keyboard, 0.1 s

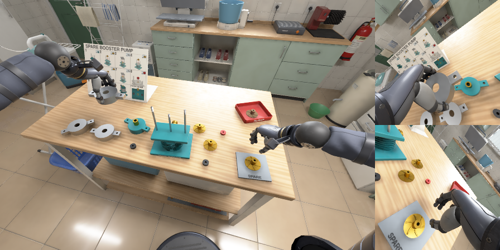R 289 503 343, 0 100 1, -29 -1 96, 32, tips 15 23 125, 24 70 125, 7 70 125, -10 40 66, -21 39 60. L -332 364 505, 0 100 0, -13 0 -99, 81, tips 15 -1 124, 21 -97 125, 4 -98 125, -12 -94 121, -28 -93 107. Base. Head -6 48. Camera 586, 0 74 67, 100 0 0

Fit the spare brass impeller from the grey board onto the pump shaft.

R> a3 f5 s8 q1 L> x15
